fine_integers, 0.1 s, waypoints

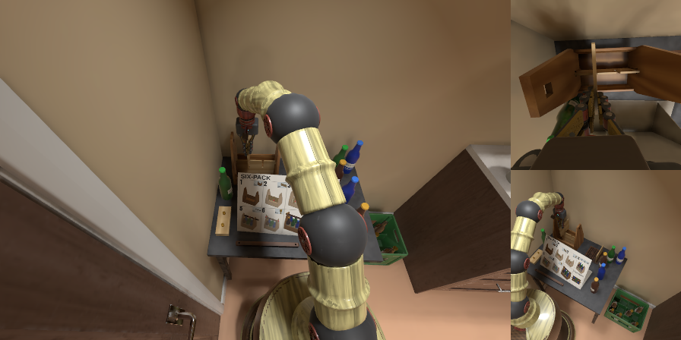R 750 86 993, 0 0 -100, -21 -98 0, 5. Base. Camera 55 180 1764, 59 -11 -80, -18 -98 0
75017,8618,99347,-31243,3267,68,477,0,0,0

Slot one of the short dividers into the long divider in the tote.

75028,8641,98861,-31243,3266,57,0,64,34,0
